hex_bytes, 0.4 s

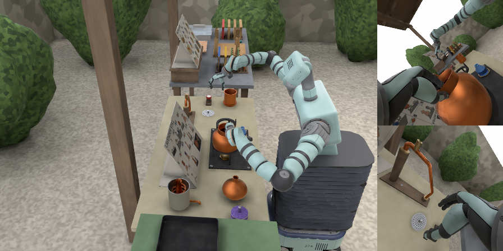R 156 1000 1851, 0 100 0, -94 0 35, 62, tips 13 2 104, 18 76 105, 3 77 105. L 184 1020 1389, -5 88 47, 15 48 -87, 3, tips 13 -30 105, 18 -46 106, 3 -47 106. Base. Camera 1922, -1 57 82, 100 2 0

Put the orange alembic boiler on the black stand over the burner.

6FEA1FB888008008008488068B97F07FF78E7FB8017B68007E17396397E77E47CCAEC7FF8B68077FF7428057FF74F7F7800800800
